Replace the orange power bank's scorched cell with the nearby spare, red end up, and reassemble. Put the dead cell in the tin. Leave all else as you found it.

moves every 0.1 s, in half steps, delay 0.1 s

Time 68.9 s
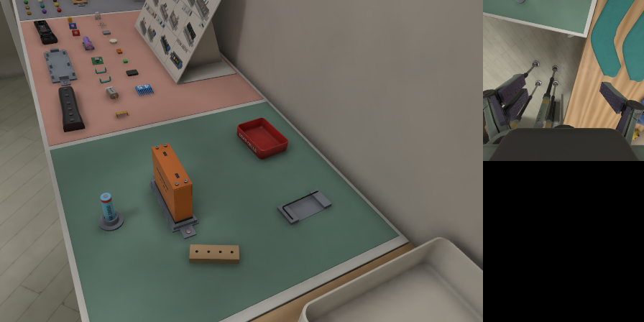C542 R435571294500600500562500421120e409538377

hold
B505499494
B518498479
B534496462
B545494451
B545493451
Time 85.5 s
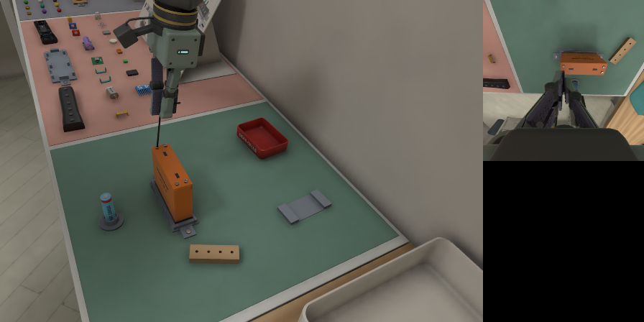C542 R475590382487599495548502412002e395542403

R488498494504500485500
R489498496505500487500
R492498497504500489500
R495500498503500492500
R497500499
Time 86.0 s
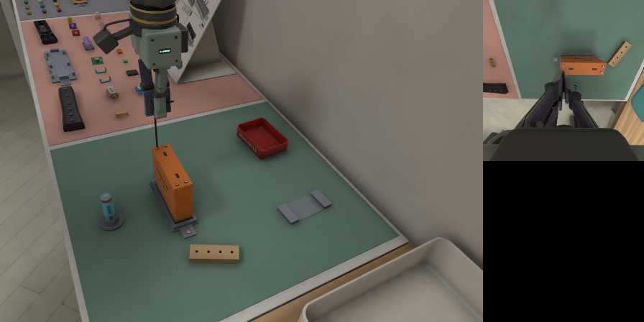C542 R472590381499600499548500412002e386541403

hold
hold
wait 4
R498500501500488500500
R498500501500470500500
R497500504500436500500e493488495
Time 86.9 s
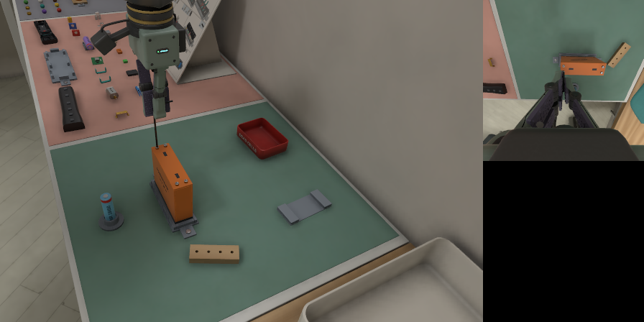C542 R472590381500600500551500414002e385541403

R495500504500404500500e494494496
R495500504500390500500e495506503
R495500503500384500500e494500501
R494500501500386500500e494500501
R493500499500386500500e493498499
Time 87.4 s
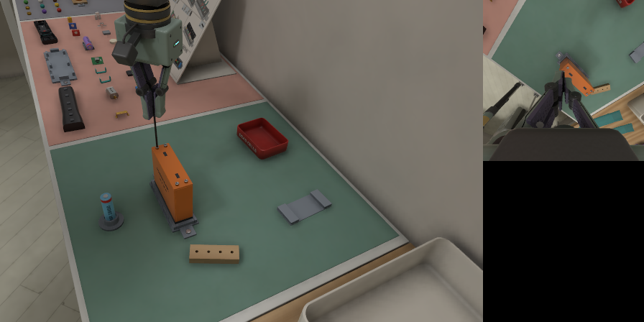C542 R471590382500600500598500481002e383539403

R495500498500384500500e496504502
R495500498500386500500e494494496
R496500495500386500500e497500499
R496500495500384500500e497500499
R497500495500386500500e500500500
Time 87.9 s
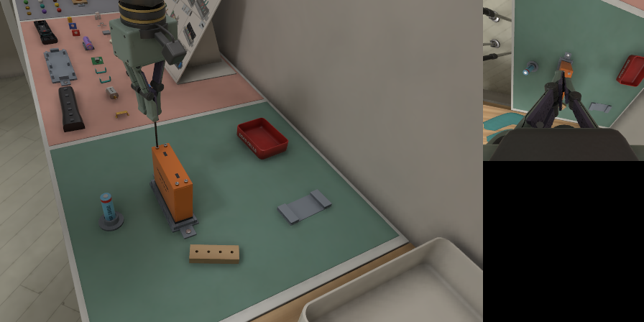C542 R469590381500600500564500577002e382539403

R499500494500384500500e501504502
R501500493500384500500e502498499
R501500493500382500500e504504503
R502500495500384500500e503500501
R505500496500386500500e504500500
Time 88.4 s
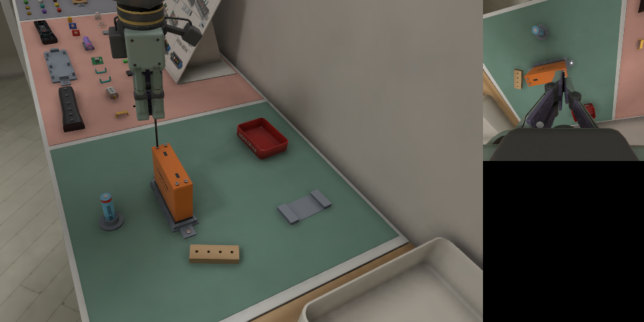C542 R469590379500600500463500593002e382539403

R505500496500384500500e505504502
R505500497500386500500e505502502
R505500497500384500500e505494497
R506500499500384500500e505494497
R507500501500386500500e507504501
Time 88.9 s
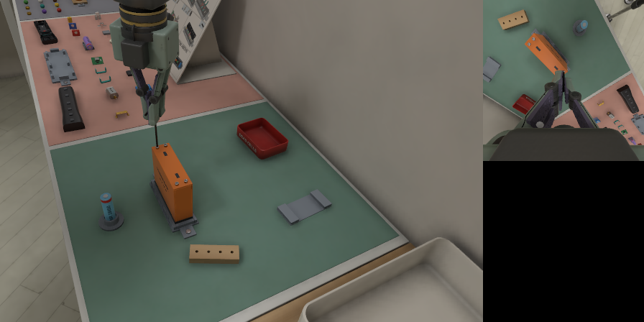C542 R470590378500600500401500512002e384539403

R507500501500386500500e506498499
R506500504500382500500
R504500505500392500500
R502500504500432500500
R501500502500476500500
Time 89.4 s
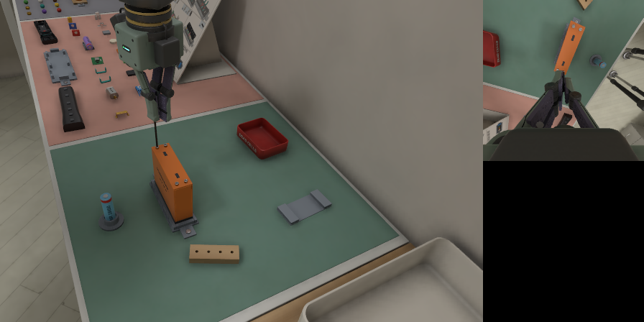C542 R472590379500600500441500420002e384534401

R500500500
hold
R500498500500504500500
R499494498500514500500
R499490498500532500500e503516507
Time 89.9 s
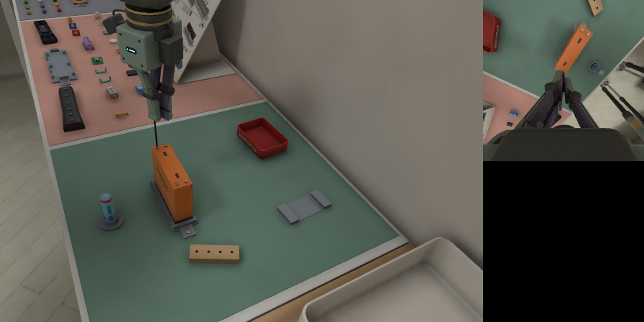C542 R472589379500600500449500414002e384533400

R496488497500566500500e505532515
R496488497500598500500
R495490498500612500500
R493492499500616500500
R493494499500618500500
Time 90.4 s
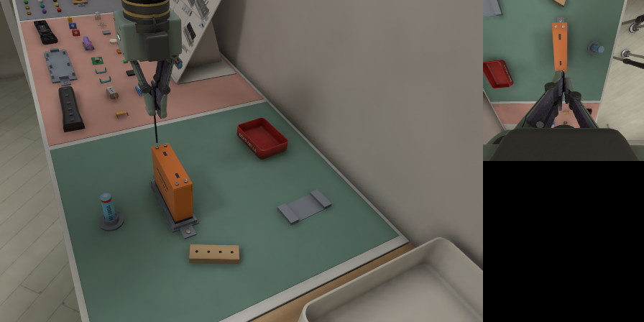C542 R471586379500600499406500465002e385541403

R494498501500618500500e503520507
R495500503502618499500e499510503
R495500503502616499500e495496498
R497500504500616500500e498504501
R498500505500618500500e498502501
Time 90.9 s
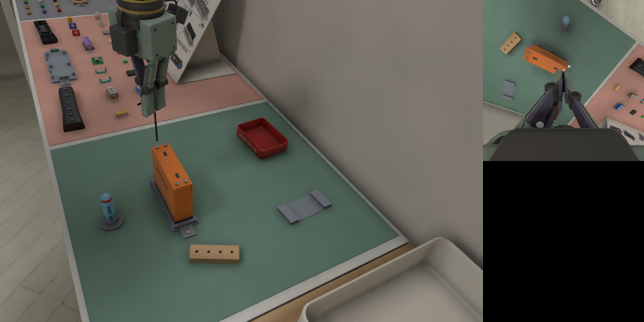C542 R469586379500600500425500566002e385546405

R498500505500618500500e496498500
R498500505500616500500e496498500
R501500506500616500500e498502501
R502500508500614500500e500502500
R503500505500616500500e498490496
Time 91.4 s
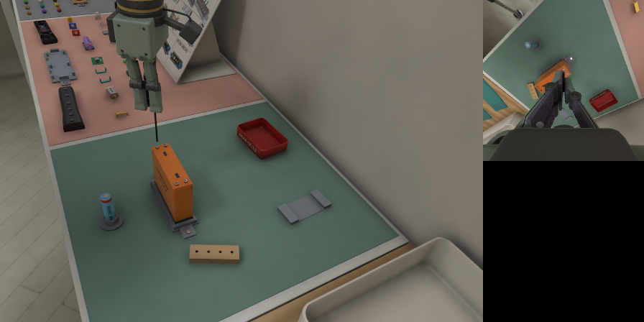C542 R469586380500600500524500597002e385546405

R504500503500616500500e503502501
R506500504502616499500e503500501
R506500504500616500500e505506502
R505500502500616500500e504496498
R506500499500618500500e507504501
